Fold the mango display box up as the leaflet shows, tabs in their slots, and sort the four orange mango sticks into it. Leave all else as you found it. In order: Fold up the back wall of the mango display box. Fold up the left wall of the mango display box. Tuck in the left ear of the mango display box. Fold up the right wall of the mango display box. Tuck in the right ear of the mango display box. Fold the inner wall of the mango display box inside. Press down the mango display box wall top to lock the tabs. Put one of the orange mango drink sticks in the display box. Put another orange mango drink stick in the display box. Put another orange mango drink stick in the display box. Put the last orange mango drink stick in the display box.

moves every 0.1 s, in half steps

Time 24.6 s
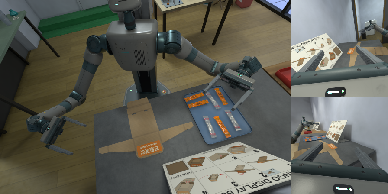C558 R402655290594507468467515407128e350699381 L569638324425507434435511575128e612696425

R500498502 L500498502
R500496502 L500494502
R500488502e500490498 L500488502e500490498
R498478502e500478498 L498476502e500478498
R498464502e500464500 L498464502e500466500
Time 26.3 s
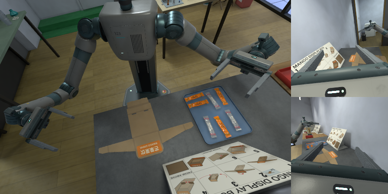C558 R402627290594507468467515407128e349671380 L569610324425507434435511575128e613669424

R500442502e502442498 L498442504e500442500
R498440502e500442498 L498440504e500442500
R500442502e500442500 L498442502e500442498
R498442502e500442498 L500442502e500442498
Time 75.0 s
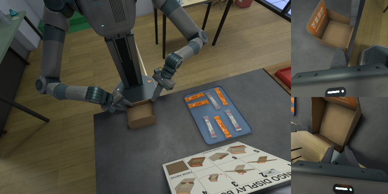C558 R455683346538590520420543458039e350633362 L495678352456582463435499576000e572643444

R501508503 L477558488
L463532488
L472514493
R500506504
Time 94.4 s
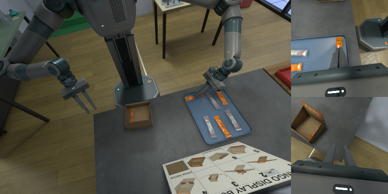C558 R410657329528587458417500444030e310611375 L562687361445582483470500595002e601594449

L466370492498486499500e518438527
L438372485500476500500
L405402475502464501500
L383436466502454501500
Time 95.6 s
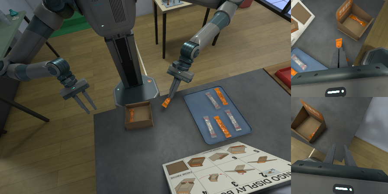C558 R410657329528587458417500444030e310611375 L517666348467583455420500560002e598590436

L354496456496438503500
L346496455496434503500
L342496455496430500500e345606331
L338496457496430500500e315598329
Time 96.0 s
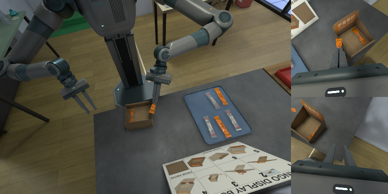C558 R410657329528587458417500444030e310611375 L494666341483583446405500531002e582606414

L337496459497428501500e290588339
L342498464498432499500e280566355
L380498476498448499500e326538396
Le393512438
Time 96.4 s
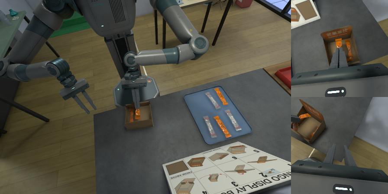C558 R410657329528587458417500444030e310611375 L470666334503582443400500495002e551617390

hold
hold
L502498501
hold
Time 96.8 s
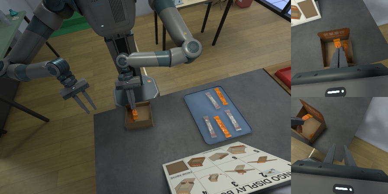C558 R410657329528587458417500444030e310611375 L466666334506582443401500490002e545617387

hold
L499498502
hold
L503514499
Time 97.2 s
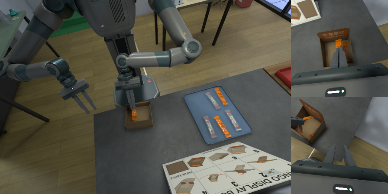C558 R410657329528587458417500444030e310611375 L466666334506582443401501490002e545617387

L504552488
L504588482
L504602482
L502598487
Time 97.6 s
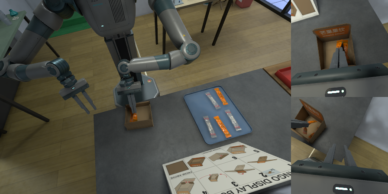C558 R410657329528587458417500444030e310611375 L466676331507582443401501489002e544622390

L503584495
L503566499
L502540501
L502520501500500500513
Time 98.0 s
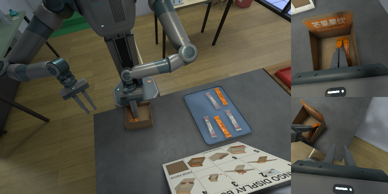C558 R410657329528587458417500444030e310611375 L467688330506582443401501490002e544628393

L501506503
hold
hold
hold
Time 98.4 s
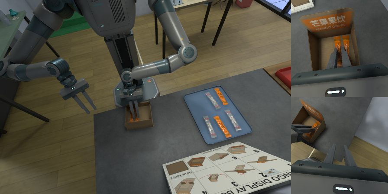C558 R410657329528587458417500444030e310611375 L467689330507582443401501490015e543628393

hold
hold
hold
L504498502
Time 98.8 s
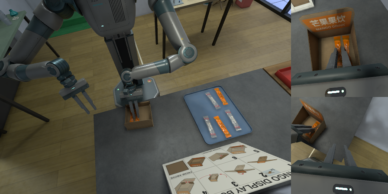C558 R410657329528587458417500444030e310611375 L467689330507582443401501490015e543628393

hold
hold
hold
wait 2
L501460503e504478487
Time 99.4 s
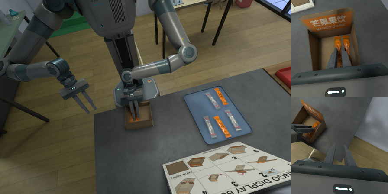C558 R410657329528587458417500444030e310611375 L467689330507582443401501490015e544628393

L504420502e510458476
L513378500e520438470
L532362498500498500508e533428474
L573384492500496500500e564430496
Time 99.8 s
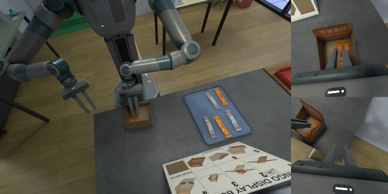C558 R410657329528587458417500444030e310611375 L468674330506582443401500489023e546621390

L617420485500494500506e594440527
L651460479500492500500e615454555
L668484477500492500506e621458571
L675496476500492500500e616462580
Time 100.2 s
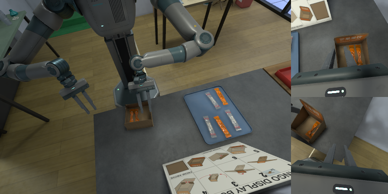C558 R410657329528587458417500444030e310611375 L488665327508582443401500486035e562612396

L675500476500492500506e609462586
L675502476500492500500e599464588
L675502476498492499506e588462584
L677502476498492499500
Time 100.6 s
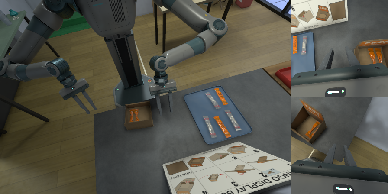C558 R410657329528586458417500444030e309611375 L515665323511582444402500482047e578606409

L677502476498492499506
L677502476500492500500
L675502476500492500506e553466569
L675502476498492499500e544466560
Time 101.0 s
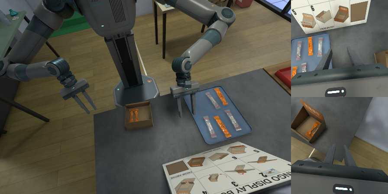C558 R410657329528587458417500444030e309611375 L543666319513582444402501478059e588601421

L675500476497492501507
L674502477498492499500
L673506476498492499514
L661526477
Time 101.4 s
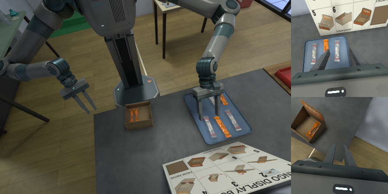C558 R410657329528587458417500444030e309611375 L570667315515582444403500474080e594597429

L641544481498494499500
L597542488
L554526495
hold
